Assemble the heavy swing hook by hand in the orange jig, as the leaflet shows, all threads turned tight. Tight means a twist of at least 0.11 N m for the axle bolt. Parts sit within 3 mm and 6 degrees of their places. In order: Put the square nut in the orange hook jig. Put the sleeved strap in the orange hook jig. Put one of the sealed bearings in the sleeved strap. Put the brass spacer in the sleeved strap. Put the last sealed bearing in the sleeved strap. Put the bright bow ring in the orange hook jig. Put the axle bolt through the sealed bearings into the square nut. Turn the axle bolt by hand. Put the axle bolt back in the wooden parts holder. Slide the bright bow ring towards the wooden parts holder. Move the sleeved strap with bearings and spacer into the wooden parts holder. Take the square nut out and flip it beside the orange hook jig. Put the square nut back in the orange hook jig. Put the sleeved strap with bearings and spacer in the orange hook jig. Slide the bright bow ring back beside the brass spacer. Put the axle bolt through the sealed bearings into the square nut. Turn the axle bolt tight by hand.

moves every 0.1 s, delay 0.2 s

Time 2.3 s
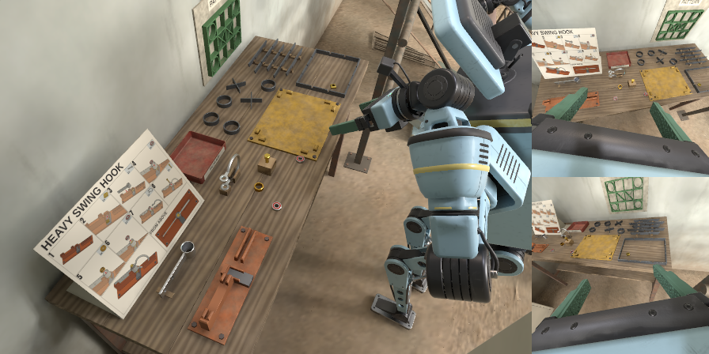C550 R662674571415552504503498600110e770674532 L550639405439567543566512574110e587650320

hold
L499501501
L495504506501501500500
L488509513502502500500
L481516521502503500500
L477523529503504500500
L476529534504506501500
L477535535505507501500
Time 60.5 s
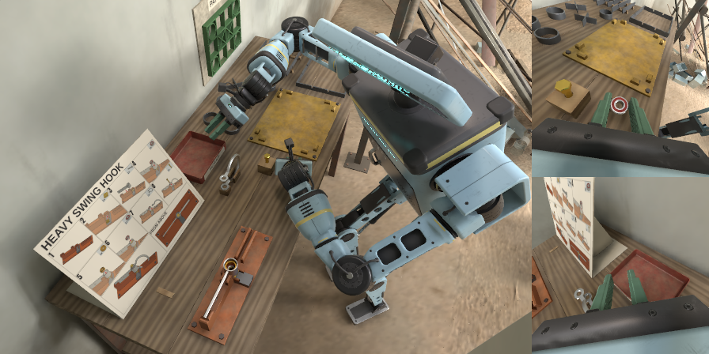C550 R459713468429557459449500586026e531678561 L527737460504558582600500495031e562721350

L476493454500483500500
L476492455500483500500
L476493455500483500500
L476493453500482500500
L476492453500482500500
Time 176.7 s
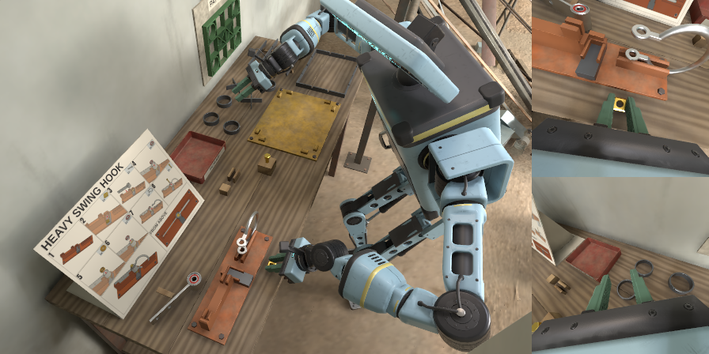C550 R477712518422557475469500595035e568677592 L507746371433571523533500594021e599684311

L470479477
L474487475500502501500e493489501
L480495479500502501500
L488503487
L495509495
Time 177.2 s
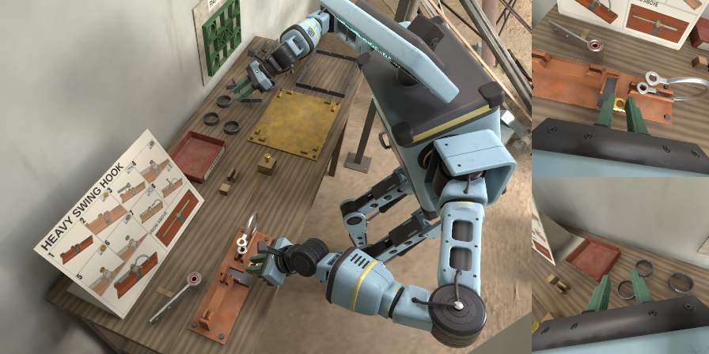C550 R477712518422557475469500595035e567677592 L493735363434571525536500593021e594679312

L499507499
L500503500
hold
hold
hold
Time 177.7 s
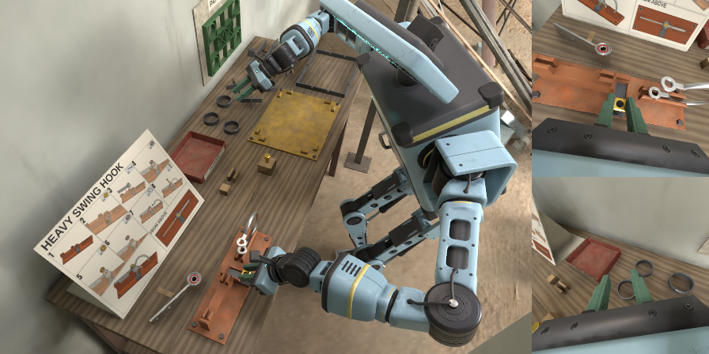C550 R477712518422557475469500595035e567677592 L490738360434570526537500593021e593679313

L499501500
L498503501
L498506501
L497508501500501499500
L498508501
L499507501
L499505501
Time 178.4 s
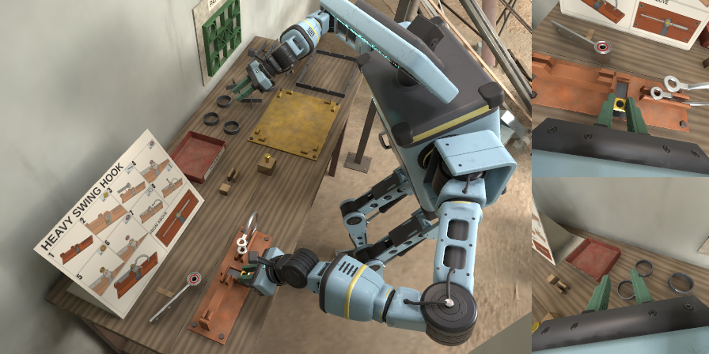C550 R477712518422557475469500595035e567677592 L489740360434571526537500593021e591680313

L499504500
hold
L500502500500499500510
L500501500500500500506
hold
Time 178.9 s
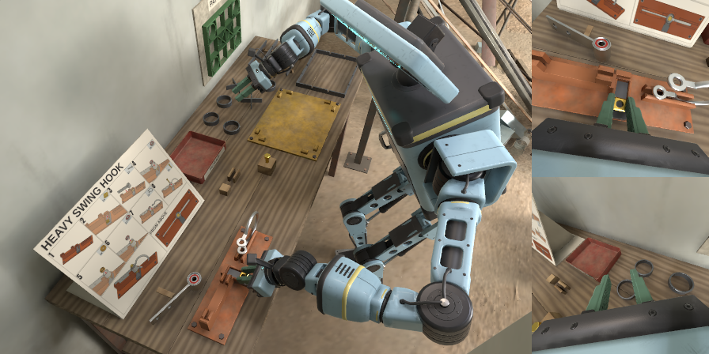C550 R477712518422557475469500595035e567677592 L489742360434571526538500593021e590681314

hold
L500501500
L504501498
L508500496
L510499496
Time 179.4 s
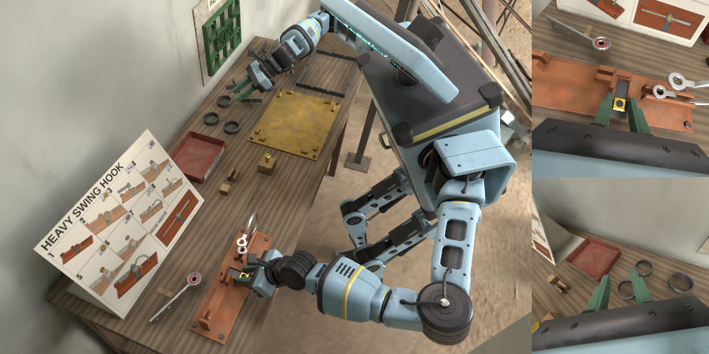C550 R477712518422557475469500595035e567677592 L489742361434571526538500593027e591681314

L510500497
L507500502
L504500507
L503500510
L501500510
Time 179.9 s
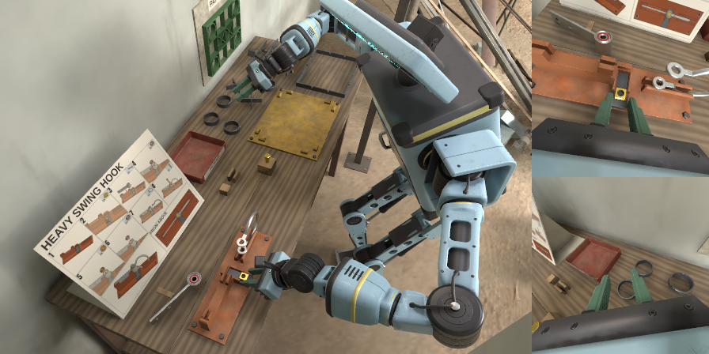C550 R477712518422557475469500595035e567677592 L493742359434571526537500593027e595681312

L495500508
L489500506
L486500506
L484500506
L487500506
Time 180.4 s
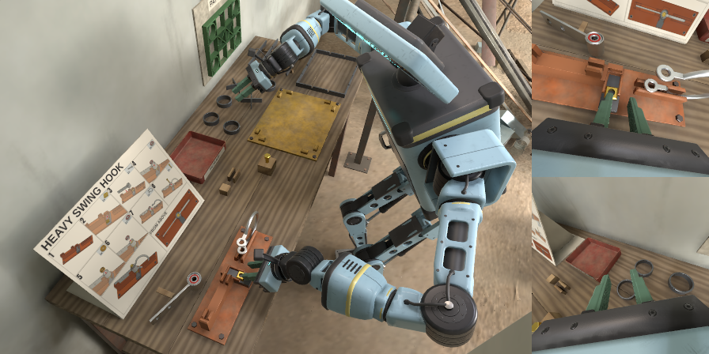C550 R477712518422557475469500595035e567677592 L492742364434571526538500593027e592682313

L490500504
L494500501
L497500501e495496502
Le497497501
hold
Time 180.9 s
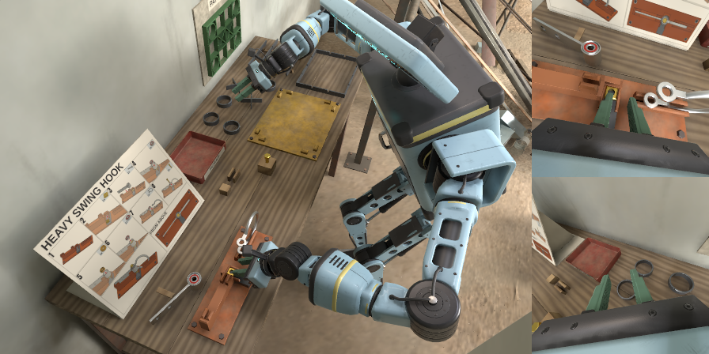C550 R477712518422557475469500595035e567677592 L486742366435571526537500593027e586683316

L501501500500500500500
L504501499
L507500497
L507498497
L505498498
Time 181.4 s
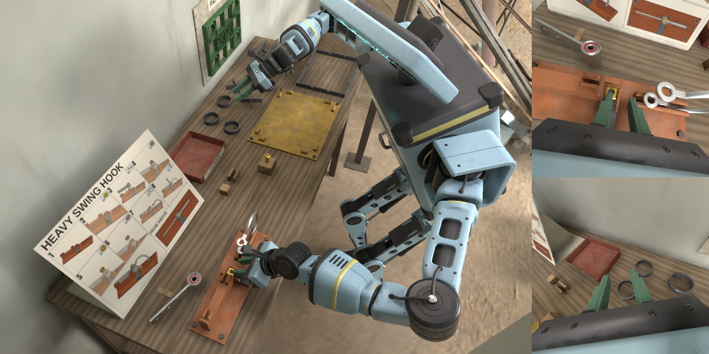C550 R477712518422557475469500595035e567677592 L486743366435571526537500593027e586682315

hold
hold
hold
L502495499
L503489496500499500500
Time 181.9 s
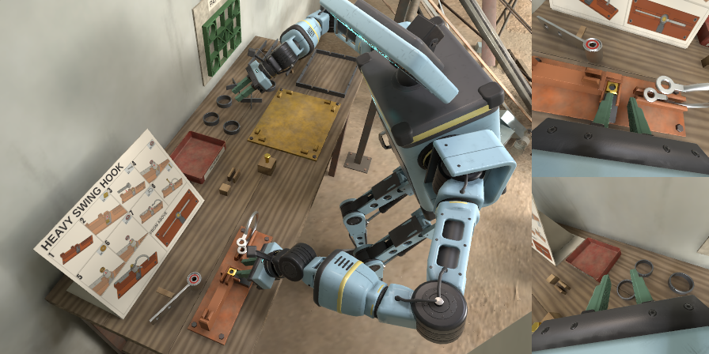C550 R477712518422557475469500595035e567677592 L488742365434571526537500593027e588682314

L504478492500497500500
L504470489500494500529
L498472489500489499500
L490479490500484499500
L484488493500482500500e484496506
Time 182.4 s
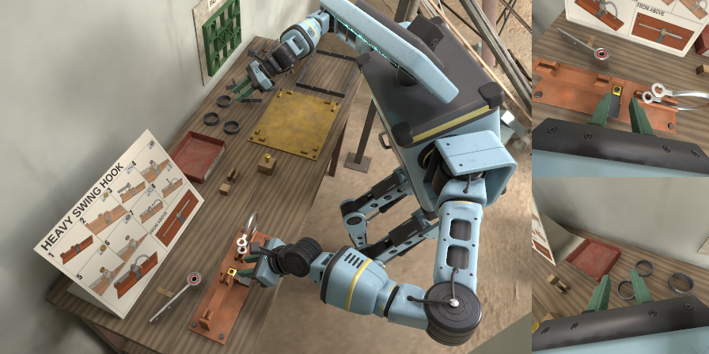C550 R477712518422557475469500595035e567677592 L490731361433571522531500595039e592679313

L481494495499482500500
L479497496499481500500
L480500497500482500500
L480501497500482500500
L480501497500482500500
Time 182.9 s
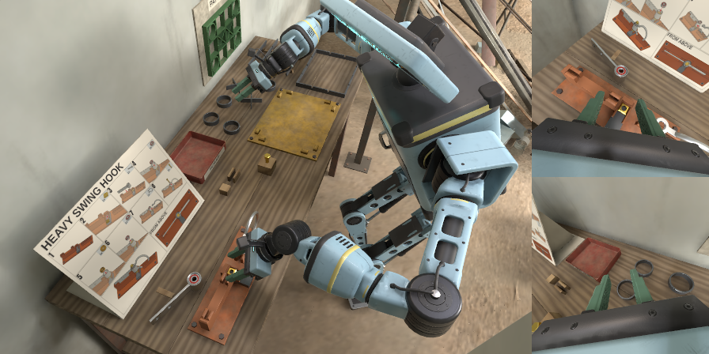C550 R477712518422557475469500595035e567677592 L481727358430572498497500600056e583678316

L481501497500482499500
L481501497500482499500
L481500498499482500500e473499521
L481501498499482500500e473498523
L481500497500482500500
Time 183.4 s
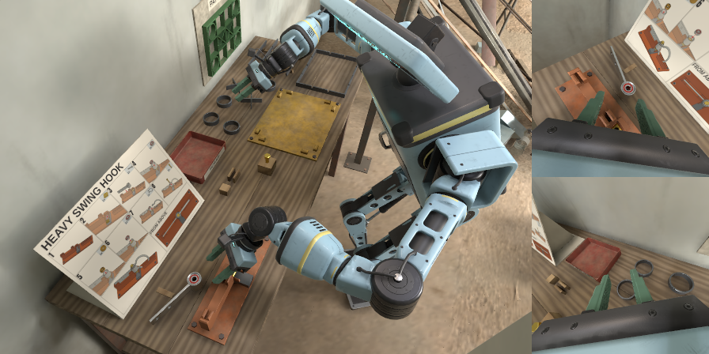C550 R477712518422557475469500595035e567677592 L470727356436573475463500593056e569680325

L482501497500482500500
L482501497500482500500
L482503497500484500500
L483508494500487500500
L483513491500490500500
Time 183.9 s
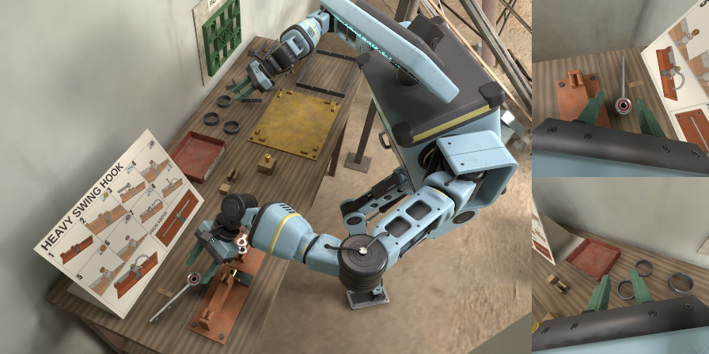C550 R477712518422557475470500595035e567677592 L459728355449573455434500575056e555681339

L488513492
L493510494499499500500
L497505496
hold
hold
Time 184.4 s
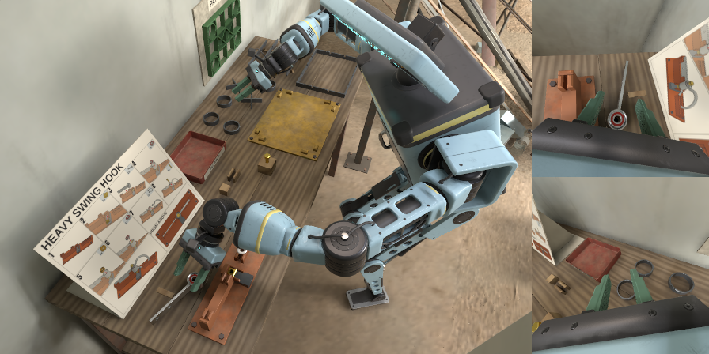C550 R477712518422557475469500595035e567677592 L453734351455573448425501566056e548684350

L499503499
L497506498501500501500
L494511497
L492514495
L492515494
L493514494
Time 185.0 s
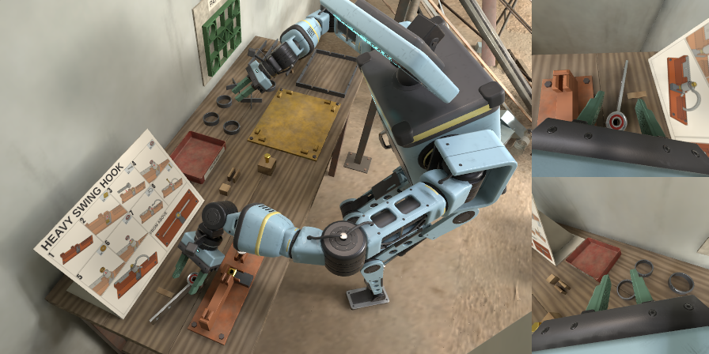C550 R477712518422557475469500595035e567677592 L452737350454573449425499566056e548685351

L493513494
L494511493
L495508495
L497506497
L498503498
